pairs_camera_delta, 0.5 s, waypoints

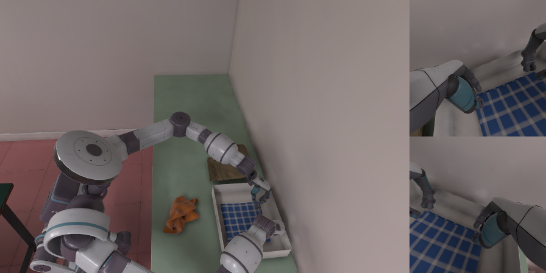R 331 494 1406, -19 51 84, 98 3 21, 16, tips 21 40 153, 30 76 154, 6 76 154. L 308 366 1541, -13 87 47, -98 -4 -20, 21, tips 21 -37 153, 30 -79 154, 6 -78 154. Base. Camera 1371, 6 -72 -69

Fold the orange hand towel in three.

R: position x=-2 y=-31 z=-31 rotation rx=+0.5 ry=+2.1 rz=-2.0 grip=+12 thumb thumb_x=+0 thumb_y=-6 thumb_z=+0 index index_x=+0 index_y=+5 index_z=+0 middle middle_x=+0 middle_y=+5 middle_z=+0 | L: position x=-1 y=-31 z=-30 rotation rx=+0.5 ry=+2.0 rz=-2.2 grip=+10 thumb thumb_x=+0 thumb_y=+5 thumb_z=+0 index index_x=+0 index_y=-5 index_z=+0 middle middle_x=+0 middle_y=-5 middle_z=+0 | base forward=+0 left=+0 turn_left=+0.0
